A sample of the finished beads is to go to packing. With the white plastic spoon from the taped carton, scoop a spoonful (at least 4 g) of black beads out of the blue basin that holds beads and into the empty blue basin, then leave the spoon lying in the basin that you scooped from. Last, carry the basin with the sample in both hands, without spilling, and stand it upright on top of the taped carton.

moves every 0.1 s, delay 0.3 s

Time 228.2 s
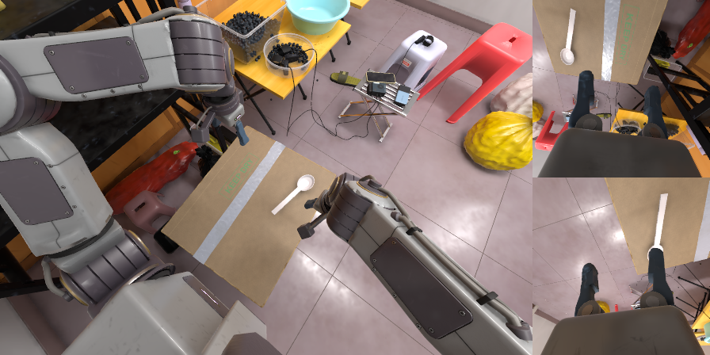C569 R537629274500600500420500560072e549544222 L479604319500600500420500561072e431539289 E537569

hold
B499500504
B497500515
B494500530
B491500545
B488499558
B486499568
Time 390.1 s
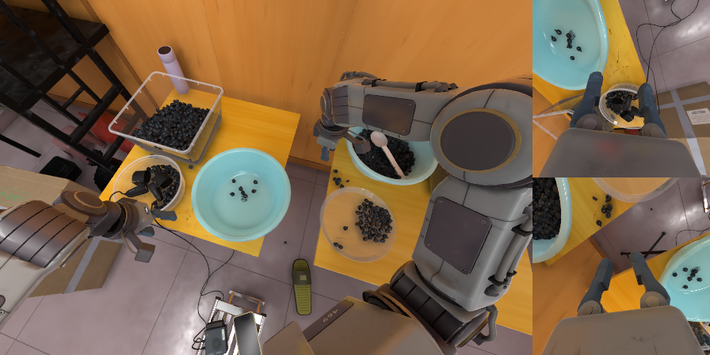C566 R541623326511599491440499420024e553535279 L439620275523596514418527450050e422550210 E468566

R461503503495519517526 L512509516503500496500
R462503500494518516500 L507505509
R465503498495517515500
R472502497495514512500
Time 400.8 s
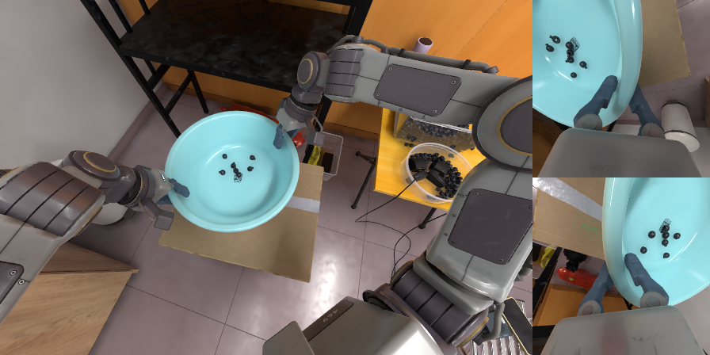C565 R509607322469593480422463450010e566538284 L453607288530594519421535450012e431547217 E468566

hold
R500506500 L501505499
R501513501 L502513500
R502526501 L503525500
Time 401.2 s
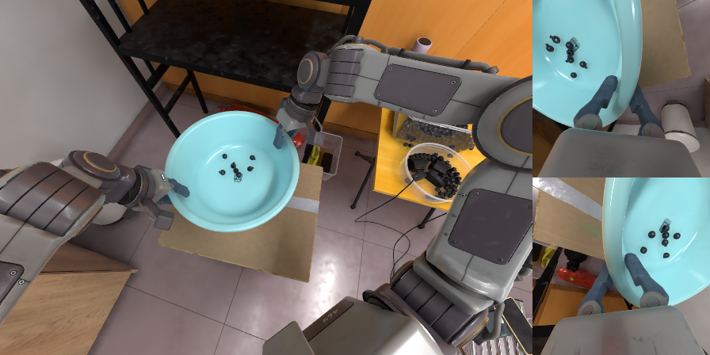C566 R512604321469593480421463450010e569536283 L455604287530594519421535450012e433544216 E468566

R502537502 L504537501
R503549502 L505549500
R504557502 L506557501
R505562501 L506563500
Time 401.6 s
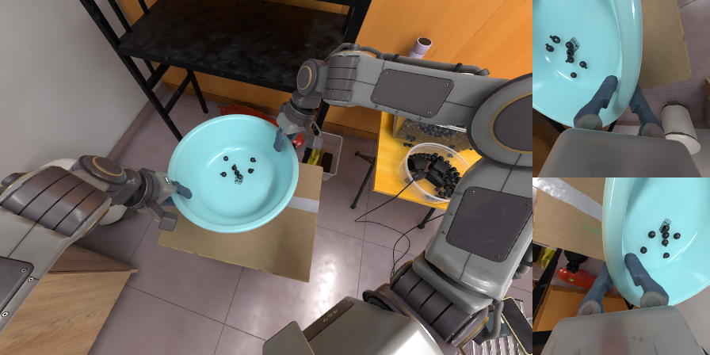C566 R512611321469593480421463450010e569538285 L456611287530594519421535450012e431547217 E468566

R505564501 L506564501
R505564501 L506563500
R505560502 L506560500
R504553502 L505554500
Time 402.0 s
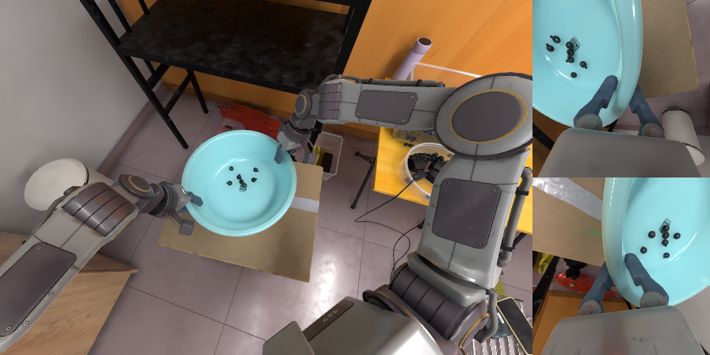C566 R514630322469593480421463450010e567545291 L457630288530593519421536450012e428556222 E468566

R503545501 L504546500
R502534501 L503535500
R501525501 L502525499
R500515501 L501516499
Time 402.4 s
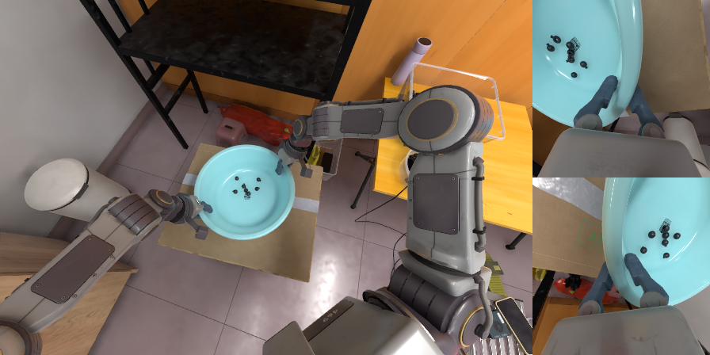C566 R515648322469593480421463450010e563555297 L458648288531593519421536450011e428566227 E468566

R500509501 L501510499
hold
hold
R500500501
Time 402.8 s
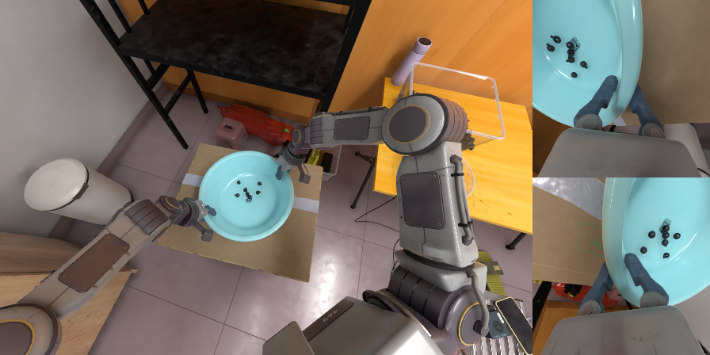C566 R515655322469593480422463450010e562559299 L459655288530593519421536450011e428570228 E468566

hold
hold
R499499501501502497535 L501500500499501502534
hold
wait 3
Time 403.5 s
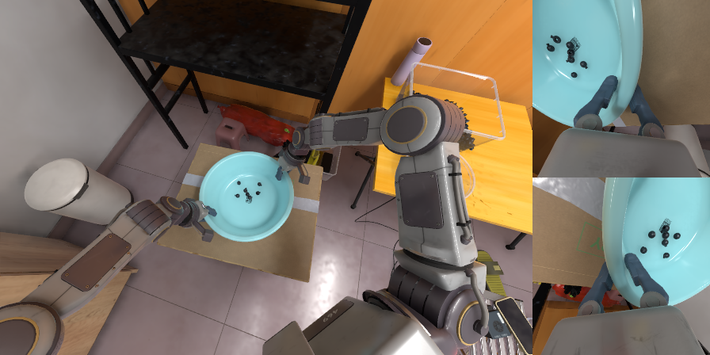C566 R515655322469593480421463450010e562559300 L459655288530593519421536450011e428570228 E468566

hold
R501500500
hold
R501498501 L499498499
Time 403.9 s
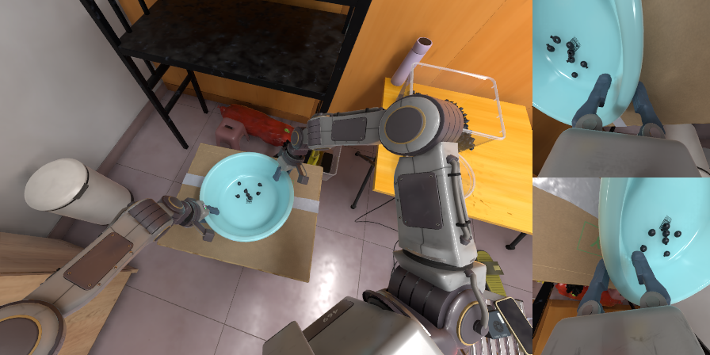C566 R515655322471594481420465451038e561559299 L459655288529594518420534451037e429570229 E468566

R502493502 L497493498
R505484503 L495484497e494492492
R508473505 L492473495
R510462506 L491462494
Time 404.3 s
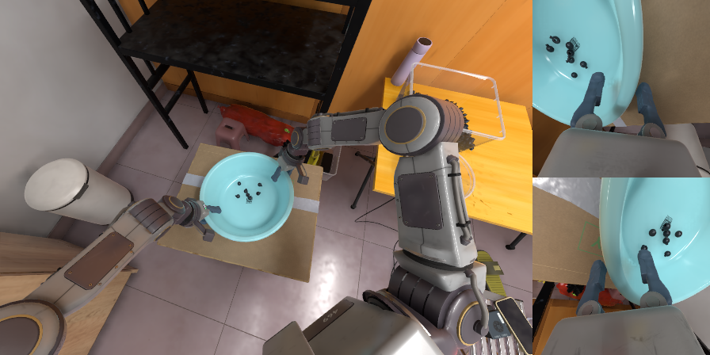C566 R515655322471594482420465451045e561558299 L459655288529594518420534451045e429569229 E468566

R510454506 L491453494
R508448505 L493447495
R506445503 L495444497
R504449502 L496449498
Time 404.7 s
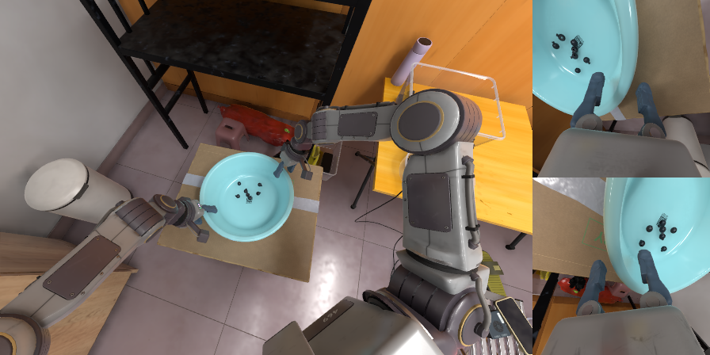C566 R518646324471594482420465451045e565552296 L456646286529594518420534451045e427563224 E468566

R502459501 L498460499
R501473500 L499473499
R500486500
L500494500
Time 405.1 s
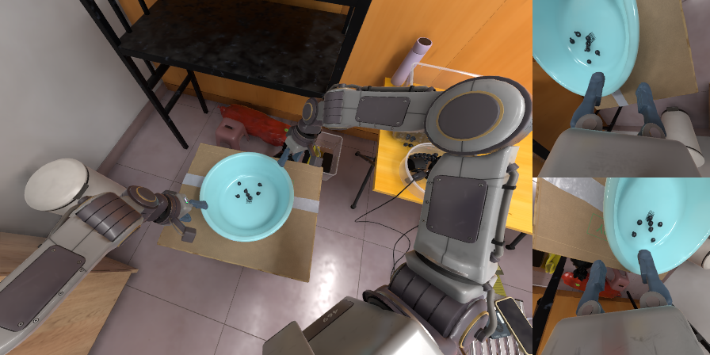C566 R520629325470594482420465451045e569543290 L454629285529594518420534451045e427554219 E468566

hold
hold
hold
hold
